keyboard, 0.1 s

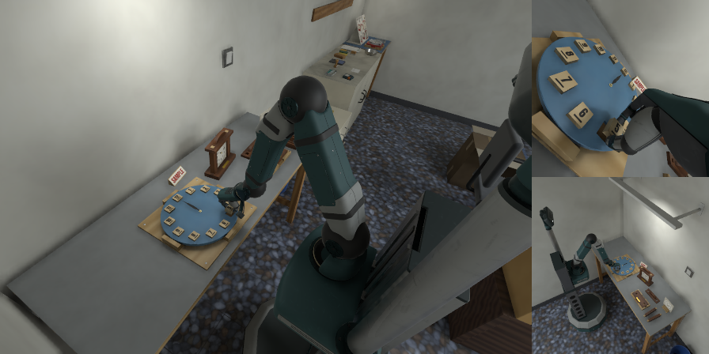R -74 780 647, 9 98 17, -88 0 47, 14, tips 15 26 124, 15 66 125, 7 45 63. Base. Camera 847, 6 68 73, 100 -9 0

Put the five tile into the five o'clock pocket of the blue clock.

> d1 s1 x14
